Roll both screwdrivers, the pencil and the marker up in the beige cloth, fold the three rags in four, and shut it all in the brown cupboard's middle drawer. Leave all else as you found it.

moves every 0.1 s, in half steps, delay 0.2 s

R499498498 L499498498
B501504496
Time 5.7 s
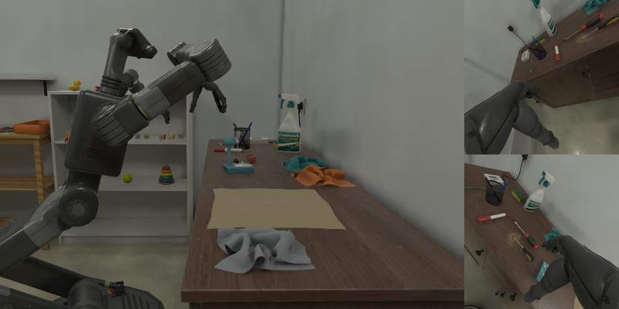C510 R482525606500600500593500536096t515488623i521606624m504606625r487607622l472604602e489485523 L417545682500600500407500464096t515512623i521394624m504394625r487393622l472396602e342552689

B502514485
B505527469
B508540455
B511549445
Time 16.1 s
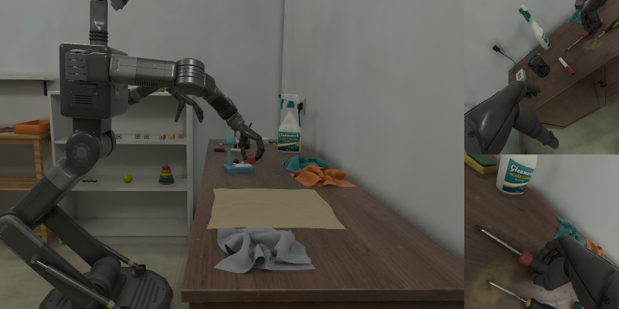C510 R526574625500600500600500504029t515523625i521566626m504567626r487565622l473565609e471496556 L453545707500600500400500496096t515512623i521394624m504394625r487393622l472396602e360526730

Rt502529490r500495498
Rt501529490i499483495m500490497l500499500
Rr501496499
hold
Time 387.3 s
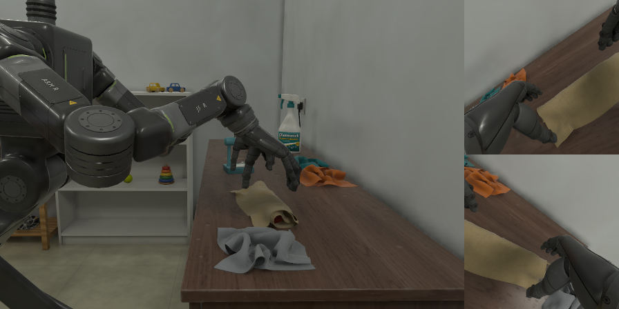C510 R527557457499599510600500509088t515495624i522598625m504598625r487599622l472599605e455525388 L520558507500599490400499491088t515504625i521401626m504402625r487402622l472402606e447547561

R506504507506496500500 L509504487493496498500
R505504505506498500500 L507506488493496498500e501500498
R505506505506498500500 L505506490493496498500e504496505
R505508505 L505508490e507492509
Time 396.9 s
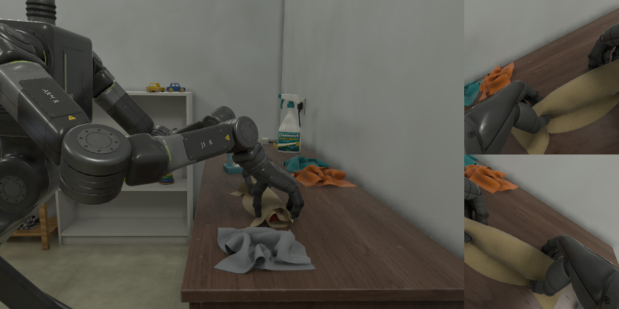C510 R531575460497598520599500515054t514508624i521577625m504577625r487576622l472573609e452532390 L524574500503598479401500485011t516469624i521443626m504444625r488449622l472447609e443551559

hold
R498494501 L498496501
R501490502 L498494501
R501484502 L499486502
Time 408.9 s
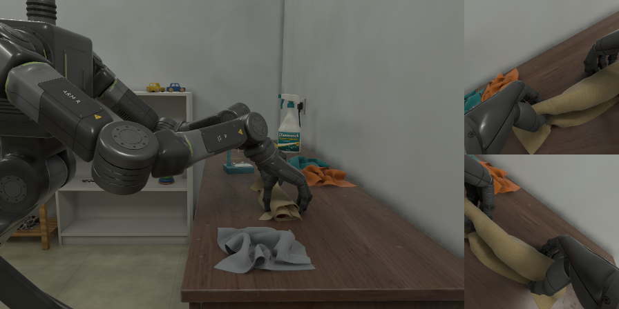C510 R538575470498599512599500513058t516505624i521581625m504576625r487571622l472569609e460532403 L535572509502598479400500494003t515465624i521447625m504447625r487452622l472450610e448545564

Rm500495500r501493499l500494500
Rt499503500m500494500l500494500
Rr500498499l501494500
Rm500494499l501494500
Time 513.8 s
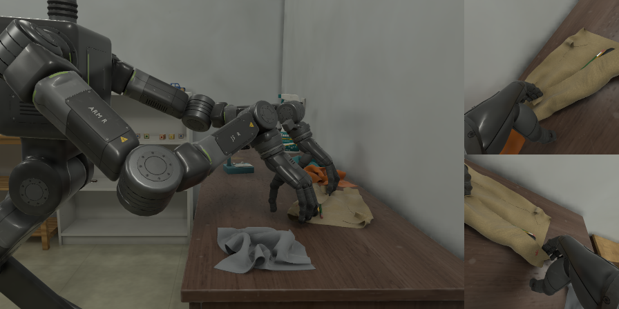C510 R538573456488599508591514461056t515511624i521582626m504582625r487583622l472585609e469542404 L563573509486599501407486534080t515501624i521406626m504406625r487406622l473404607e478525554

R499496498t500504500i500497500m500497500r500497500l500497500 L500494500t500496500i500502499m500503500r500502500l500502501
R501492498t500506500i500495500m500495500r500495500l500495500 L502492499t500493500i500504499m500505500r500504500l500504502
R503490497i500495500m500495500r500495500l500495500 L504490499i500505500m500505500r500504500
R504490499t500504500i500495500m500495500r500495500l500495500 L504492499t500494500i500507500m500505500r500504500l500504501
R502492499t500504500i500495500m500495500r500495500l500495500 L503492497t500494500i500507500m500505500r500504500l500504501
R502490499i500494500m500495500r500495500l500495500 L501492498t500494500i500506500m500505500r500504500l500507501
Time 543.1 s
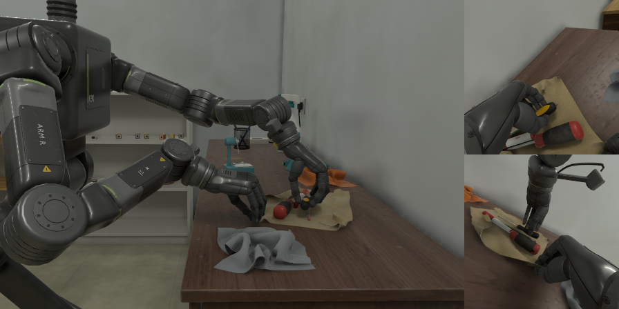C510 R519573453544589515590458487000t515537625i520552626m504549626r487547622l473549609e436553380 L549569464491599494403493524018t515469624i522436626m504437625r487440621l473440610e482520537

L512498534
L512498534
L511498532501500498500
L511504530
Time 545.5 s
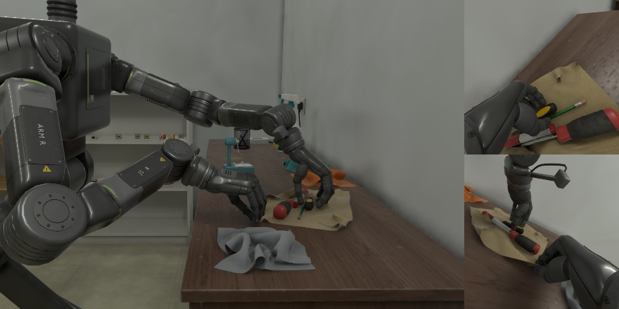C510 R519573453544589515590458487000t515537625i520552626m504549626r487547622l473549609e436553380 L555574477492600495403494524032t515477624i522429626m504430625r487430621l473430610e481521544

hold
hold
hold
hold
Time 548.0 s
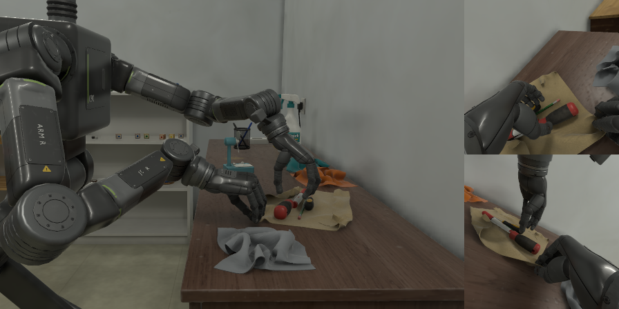C510 R519573453544589515590458487000t515537625i520552626m504549626r487547622l473549609e436553380 L540564467490599493406493533047t515484624i521422626m504422625r487422621l473420610e481521547

L481518491
L488528493
L493530496
L495528497
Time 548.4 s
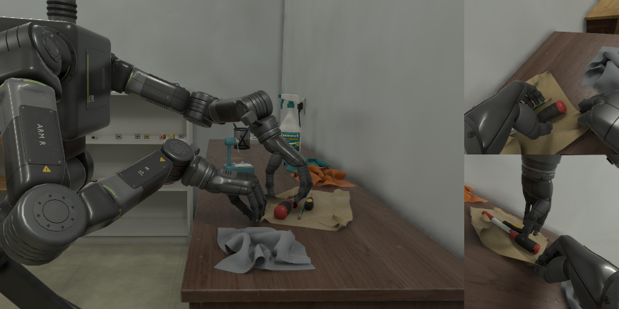C510 R519573453544589515590458487000t515537625i520552626m504549626r487547622l473549609e436553380 L536568464490599493406493533047t515484624i521422626m504422625r487422621l473420610e481523546

L498520499
L498514501
hold
hold
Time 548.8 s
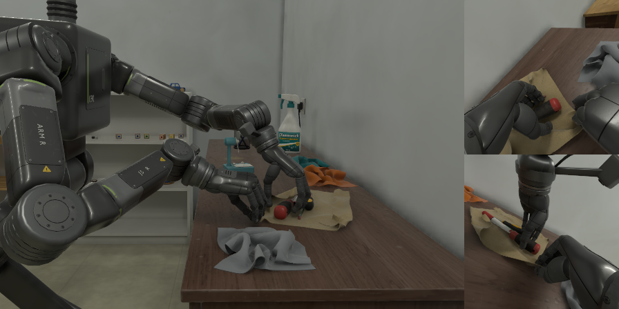C510 R519573453544589515590458487000t515537625i520552626m504549626r487547622l473549609e436553380 L536572463490599493406493533047t515484624i521422626m504422625r487422621l473420610e480525545

hold
Lt500496500i500503500m500503500r500502500l500501500
Lt500494500i500506500m500505500r500505500l500503500
hold
Lt500496500i500506500m500505500r500505500l500503500
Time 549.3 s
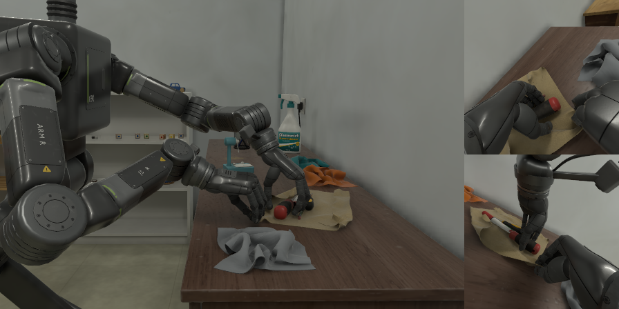C510 R519573453544589515590458487000t515537625i520552626m504549626r487547622l473549609e436553380 L535573463490599493406492533042t515481624i521425626m504425625r487424621l473421610e479525545

Lt500496500i500506500m500505500r500505500l500503500
Li500506500m500505500
Lt500496500i500506500m500505500r500504500l500503500
Lt500496500i500506500m500505500r500504500l500503500
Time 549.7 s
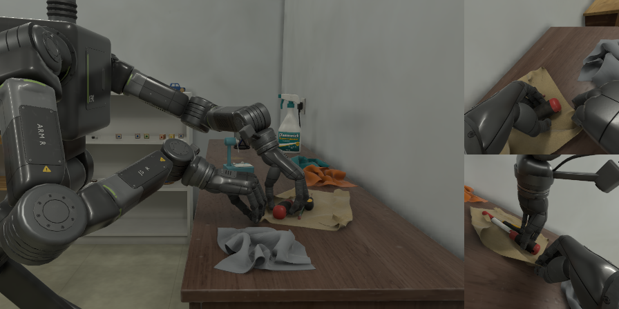C510 R519573453544589515590458487000t515537625i520552626m504549626r487547622l473549609e436553380 L535573463490599493406492533029t515476624i521433626m504431625r487430621l473425610e479525545

Lt501500500i500502500m501500500r500505500l500504500
Lt501492498i500504498m500501499r500507500l500508500
Lt502484496i500507497m500502499r500501500l500510500
Lt502478494i500510497m500505499r500502499
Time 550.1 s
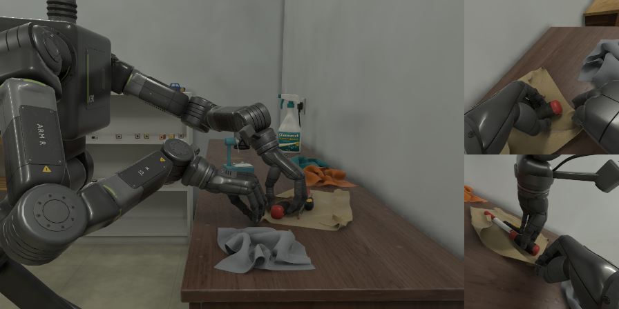C510 R519573453544589515590458487000t515537625i520552626m504549626r487547622l473549609e436553380 L535573463490599493406493533028t515476625i521435626m504433625r487434622l472430610e479525545

Lt501480494r501503499
Li500512497m500505499r501503499
Lt500482495i499513496m500506498
hold
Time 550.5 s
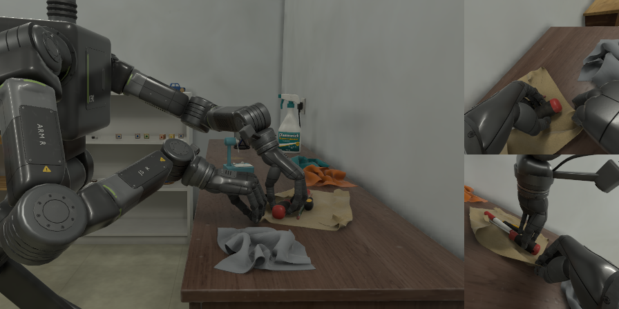C510 R519573453544589515590458487000t515537625i520552626m504549626r487547622l473549609e436553380 L535573463490599493406493533025t516473624i521434626m504433626r488434622l472437610e479525545

hold
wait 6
L501496502498502499500
L503494503498506499500
L507494504499506498500
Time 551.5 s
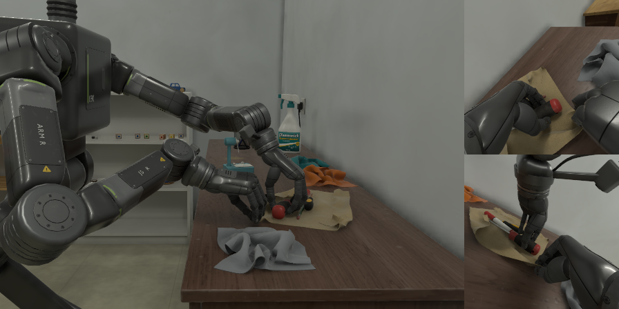C510 R519573453544589515590458487000t515537625i520552626m504549626r487547622l473549609e436553380 L535573463490599493406493533025t516474624i520435625m504434625r488434621l472437610e479525545

L510494505
L512496505500502500500
L512496505t499481495r500502500
L512496505
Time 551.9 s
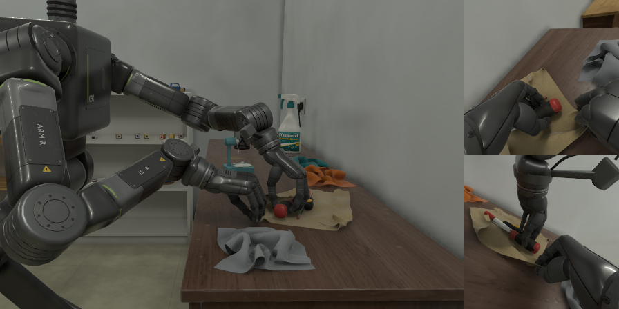C510 R519573453544589515590458487000t515537625i520552626m504549626r487547622l473549609e436553380 L537572464490599492407493536025t516474624i520435625m504434625r488435621l472437610e480525545

L509496504
L509498504
L505500503
hold
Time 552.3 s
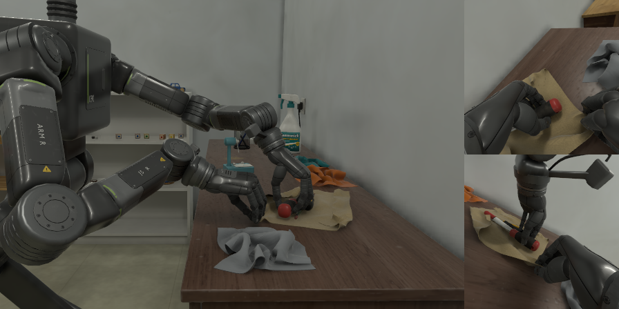C510 R519573453544589515590458487000t515537625i520552626m504549626r487547622l473549609e436553380 L540572464490599492407493536025t516474624i520435625m504434625r488435622l472437610e480524544

hold
L499498502t498481495m501505498r500503499
hold
hold
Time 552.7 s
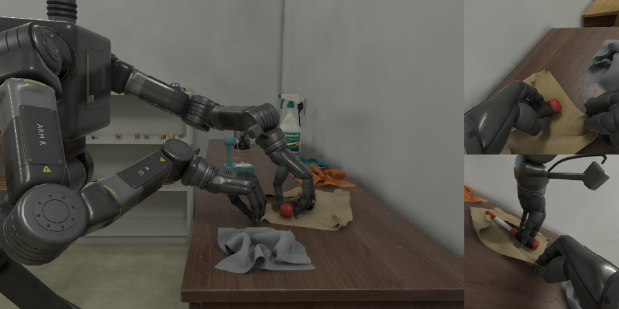C510 R519573453544589515590458487000t515537625i520552626m504549626r487547622l473549609e436553380 L540573464490599492407493536025t516474624i520435625m504434625r487435622l472437610e480524544

hold
Lt498483495i501510497m500504498r500502500
Lt499493498i500504499m500502499r500501500
Lt500501500i500499500m500499500r500499500
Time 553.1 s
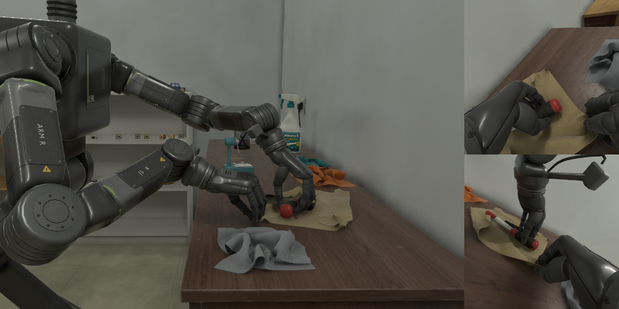C510 R519573453544589515590458487000t515537625i520552626m504549626r487547622l473549609e436553380 L540573464490599492407493536025t515474624i520435625m504434625r487435621l472437610e480524544

Lt500501500m500499500l500499500
Lt500501500i500498500m500498500r500498500l500497500
Lt500502500i500498500m500497500r500497500l500496500
Lt500504500i499495500m500495500r500495500l500494500
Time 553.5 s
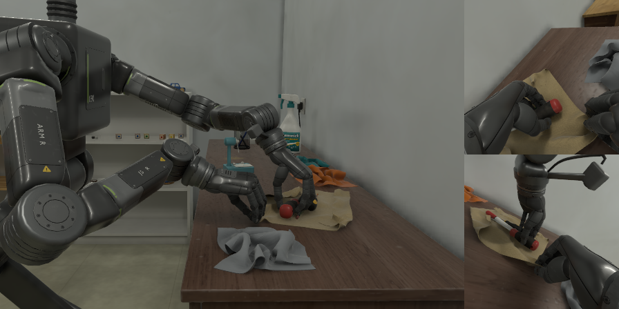C510 R519573453544589515590458487000t515537625i520552626m504549626r487547622l473549609e436553380 L540573464490599492407493536029t516477625i520433626m504433625r487434622l472436610e480524544

Lt500507500i500491500m500492500r500490500l500486500
Ll500489500
Lt499503500m500495501l500492499
Lm500497501
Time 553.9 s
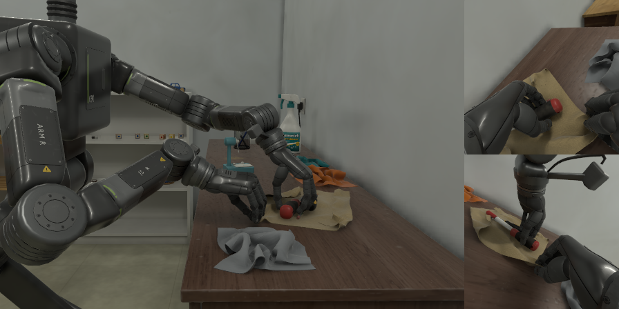C510 R519573453544589515590458487000t515537625i520552626m504549626r487547622l473549609e436553380 L540573464490599492407493536042t516482625i520425626m504426625r487425622l472424610e480524544

Lm500497501
hold
hold
hold
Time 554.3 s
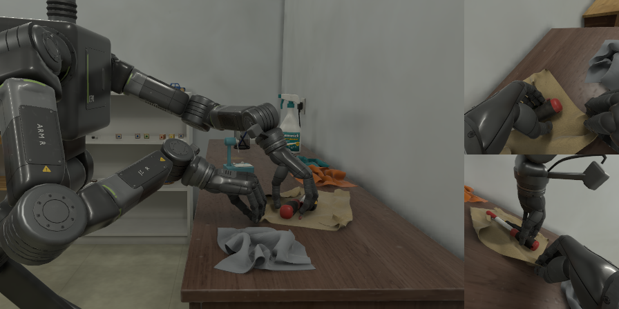C510 R519573453544589515590458487000t515537625i520552626m504549626r487547622l473549609e436553380 L540573464490599492407493536044t515483625i520424626m504424625r487423622l472421609e480524544

Lm500498501
hold
hold
hold
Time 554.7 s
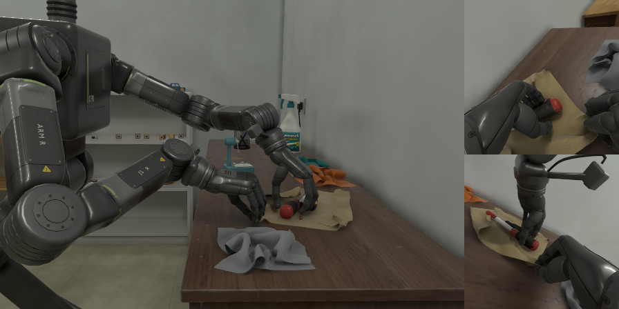C510 R519573453544589515590458487000t515537625i520552626m504549626r487547622l473549609e436553380 L540573464490599492407493536045t515483625i520424626m504424625r487423622l472421609e480524544

hold
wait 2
R499498502499502502500 L499494502m499498500
R499496502500502506500 L499488502
R499496504498506513500 L501476502
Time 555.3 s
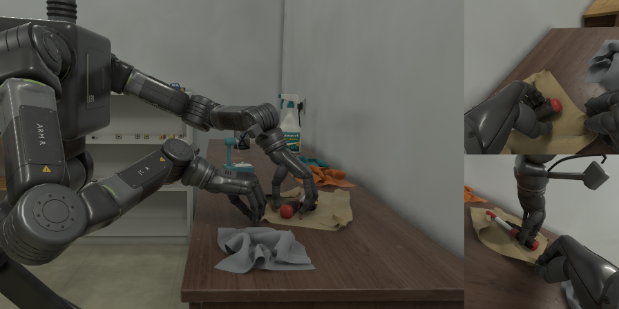C510 R519573453543589514590459487000t515537625i520552626m504549626r487547622l473549609e437553381 L540572465490599493407493536045t515483625i520424626m504423625r487423622l472421609e480524544

R501494502497508518500 L501466502m500501500
R503496503496512524500 L500458506m501502500
R502496501495512526500 L500458515
R501494504496510522500 L502466529502500499500e505480524
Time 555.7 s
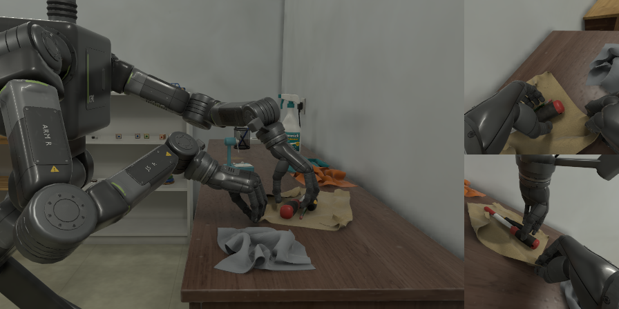C510 R519573453531594511594471482000t515537625i520552626m504549626r487547622l473549609e441553384 L541566465490599492407493536045t515483625i520424626m504423625r487423622l472421609e481522545

R499494504498508515500 L506478542e501484533
R499498502499506513500 L505488553502498499500e497490540
R499498502499506511500 L506494559502498499500
R500496500499506511500 L507494560504498499500
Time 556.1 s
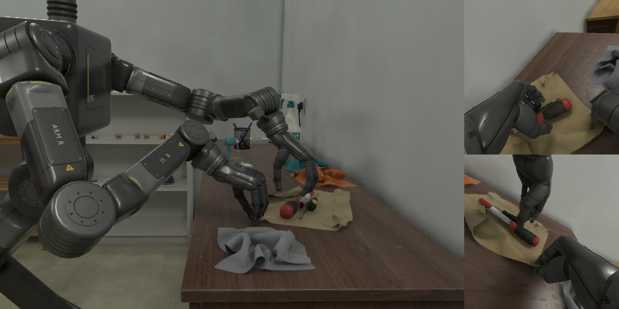C510 R519573453522597508595480477000t515537625i520552626m504549626r487547622l473549609e446554389 L542563472490599493407493536045t515483625i520424626m504424625r487423622l472421609e481519551

R501496502499506511500 L507496560
R501498502499506511500 L507496560502500499500
R501498502499506511500 L507496560502500499500
R500498500499506511500 L507496560504498499500
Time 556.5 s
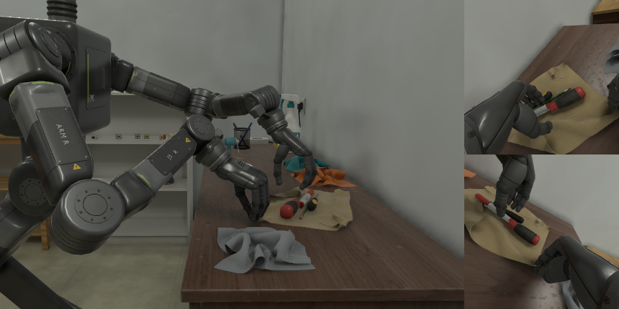C510 R519573453515599507596488473000t515537625i520552626m504549626r487547622l473549609e448554392 L544562485491599495406493535045t515483625i520424626m504424625r487423622l472421609e479519559

R500496500499504511500 L507496560
R500498500499506511500 L506496559504498499500
R501498502499506511500 L506496557
R501498502499506511500 L505496553
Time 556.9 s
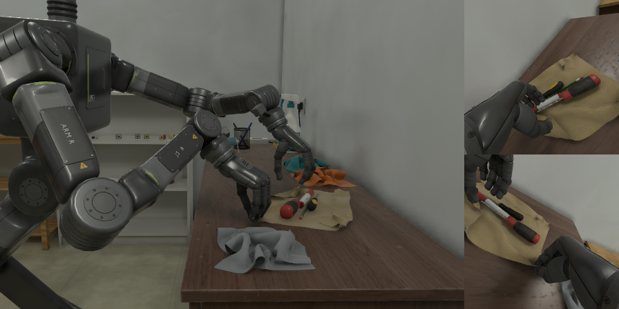C510 R519573453507600506595495470000t515537625i520552626m504549626r487547622l473549609e451553394 L545562496492600497406493533045t515483625i520424626m504424625r487423622l472421609e477518567

R500496500498504509500 L506496548502500499500e490490530
R498498501500502506500 L504498534e494490523
R498498499 L502498522
hold
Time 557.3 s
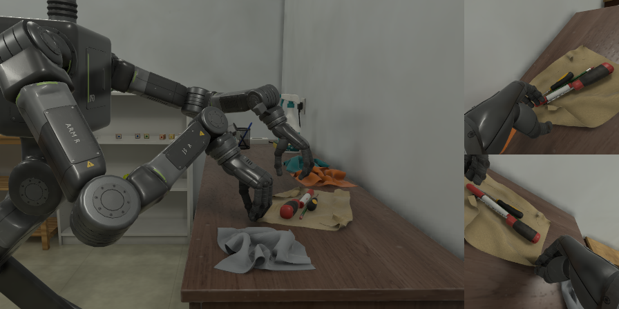C510 R519573453502600505595499468000t515537625i520552626m504549626r487547622l473549609e453553397 L546562504492600498406493533045t515483625i520424626m504424625r487423622l472421609e475517572

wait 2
L498496501
hold
L498498501501500498500t500494500i501506500m500506500r500506500l500507500
L499500498501502498500t500488500i501512500m500511500r500511500l500512500
L500502494503508497500t500488500i500512500m500512500r500512500l500513500
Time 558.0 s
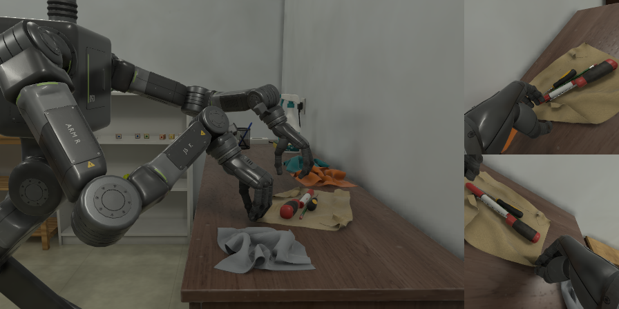C510 R519573453502600505595500468000t515537625i520552626m504549626r487547622l473549609e453553397 L547562505492600498406493533044t515483625i521424626m504424625r487423622l472421609e475517573

L499504490507516496500t500496499i500503499m500502499r500507500l500506500
L501508487509522493500t502485496i499508498m500505499r500505500l500504500
L501510487510524491500t500497500i500503500m500503500
L502512485510526491500t501492498i500505499m500503499
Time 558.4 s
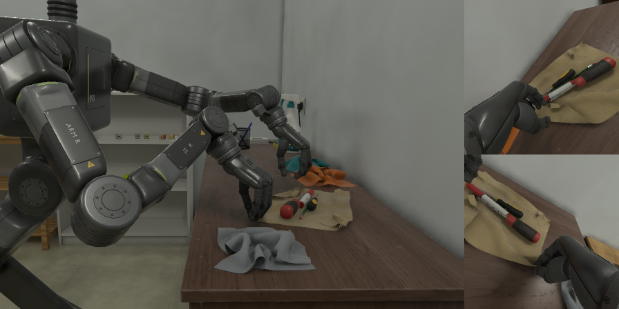C510 R519573453502600505595500468000t515537625i520552626m504549626r487547622l473549609e453553397 L547563504495600503409494541021t515470624i521435625m504434625r487436622l472434609e475517572

L502512485512528490500t502482493i500510497m500506498
L502512485512528490500t500502500i500499500m499500500
L500512485511528488500t500494498i500504499m500503500
L501512487510524491500t498512504i500495502m500498501
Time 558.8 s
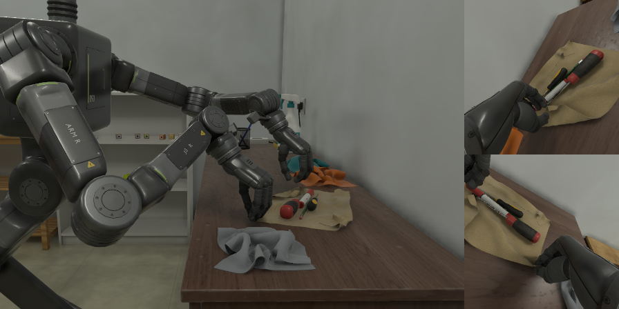C510 R519573453502600505595500468000t515537625i520552626m504549626r487547622l473549609e453553397 L548566501502599511418496557000t517456620i521444623m504440624r487438622l472436609e476517570

L499514490509520493500t500498500i500501500m500501500
L500514492505514495500t499508503i500495502m500498501
L498516494i500497501m500499501
L498516499
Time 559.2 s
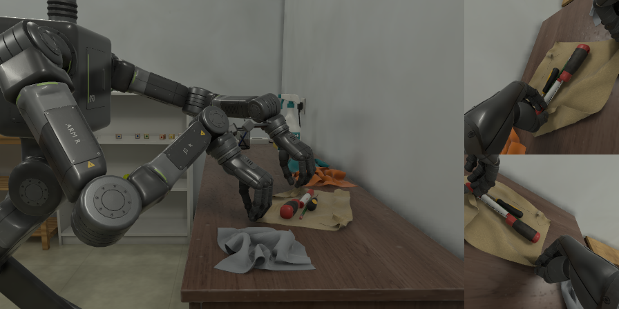C510 R519573453502600505595500468000t515537625i520552626m504549626r487547622l473549609e453553397 L549568499509598516426496567007t515462623i521441625m504439625r487438622l472436609e476518569

L498518501
L498518501
L498516499t500501500
L498510499
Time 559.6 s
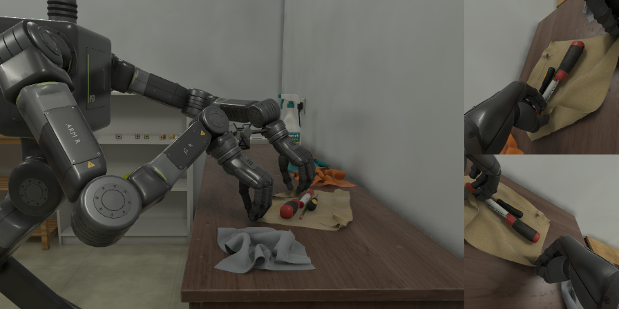C510 R519573453502600505595500468000t515537625i520552626m504549626r487547622l473549609e453553397 L549572499510598515427497568014t515467624i521438625m504438625r487438622l472436609e476520568

L498506501
hold
hold
hold
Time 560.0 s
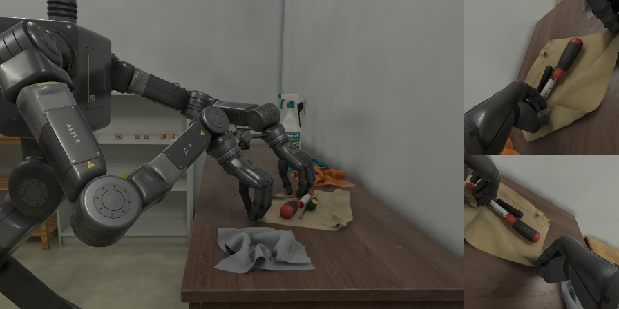C510 R519573453502600505595500468000t515537625i520552626m504549626r487547622l473549609e453553397 L549574499510598515427497568015t515468624i521438625m504439625r487438622l472436609e476521568

L499504502498500499500
L497504503493500498500
L493506506488500493500m500498501
L492506509483500490500
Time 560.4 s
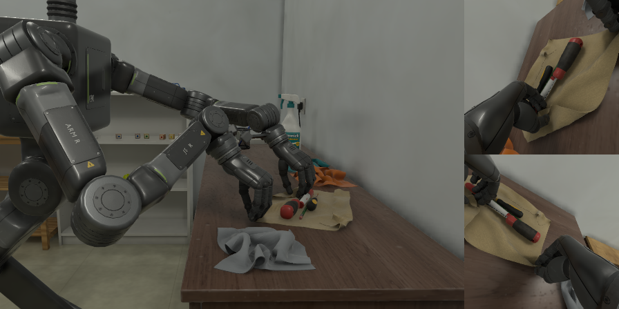C510 R519573453502600505595500468000t515537625i520552626m504549626r487547622l473549609e453553397 L549574499511598514427499568014t515468624i521438625m504440625r487438622l472436609e475521569

L494506508483500490500m500497501
L495504505488500493500
hold
hold
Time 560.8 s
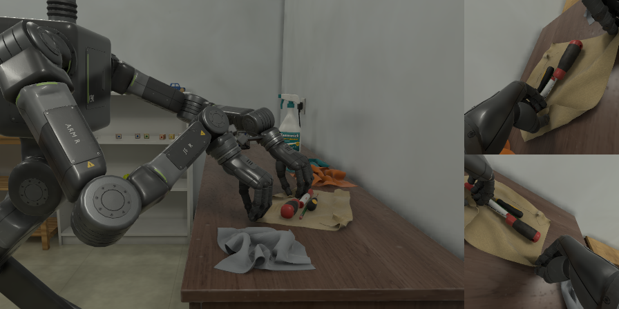C510 R519573453502600505595500468000t515537625i520552626m504549626r487547622l473549609e453553397 L548575500517598504427510568015t515468624i521438625m504438625r487438622l472436609e471525574

hold
Lm500501500
Li500501500m500502500r500502500l501501500
Lt500496501i500505500m500506500r500505500l501505500
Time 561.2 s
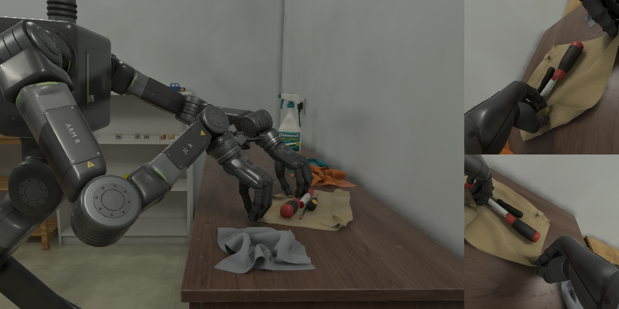C510 R519573453502600505595500468000t515537625i520552626m504549626r487547622l473549609e453553397 L548575500518598503427511568015t515468624i521438625m504437626r487438622l472436609e471525574

Lm500506500r500505500
Lt500496500i500506500m500506499r500506500l500505500
Lt501494500i500506500m500506500r500506500l500504500
Lt501494500i500506500m500506500r500506500l500504500
